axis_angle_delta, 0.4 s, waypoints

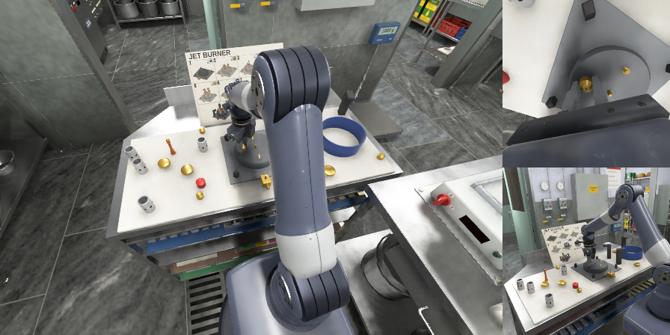R 556 34 70, 0 0 -100, 69 -72 0, 24. Base. Head -14 52. Camera 14 135 647, 60 -15 -79, -24 -97 0

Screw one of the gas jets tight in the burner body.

position: 0.0 0.0 0.0; rotation: 0.01 0.01 -1.00 51.1; gripper: 0.0
base: 0.0 0.0 0.0
